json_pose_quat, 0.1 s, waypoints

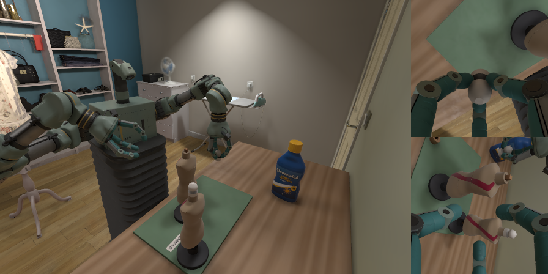R 440 -171 351, 45 66 -61, 85 -10 52, 53, tips 0 -32 147, 27 16 146, -34 19 146. L 571 109 261, 4 3 -100, -3 -100 -3, 18, tips 0 17 146, 14 -9 146, -15 -9 146. Base. Camera 990 -461 647, -60 69 -40, 75 66 3
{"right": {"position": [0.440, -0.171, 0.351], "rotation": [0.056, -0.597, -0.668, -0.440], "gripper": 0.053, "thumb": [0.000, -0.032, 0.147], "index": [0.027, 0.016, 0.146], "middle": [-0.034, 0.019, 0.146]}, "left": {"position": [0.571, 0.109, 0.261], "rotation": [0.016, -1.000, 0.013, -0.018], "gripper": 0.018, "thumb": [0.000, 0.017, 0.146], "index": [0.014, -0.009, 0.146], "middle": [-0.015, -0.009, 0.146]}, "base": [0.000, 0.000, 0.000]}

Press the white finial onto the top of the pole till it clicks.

{"right": {"rotation": [0.056, -0.599, -0.667, -0.439], "thumb": [0.000, -0.033, 0.147], "index": [0.027, 0.016, 0.147]}, "left": {"position": [0.560, 0.082, 0.292], "rotation": [0.004, -0.999, 0.013, -0.030], "gripper": 0.002, "thumb": [0.000, -0.003, 0.134], "index": [-0.013, 0.007, 0.127], "middle": [0.011, 0.006, 0.127]}, "base": [0.000, -0.001, 0.000]}
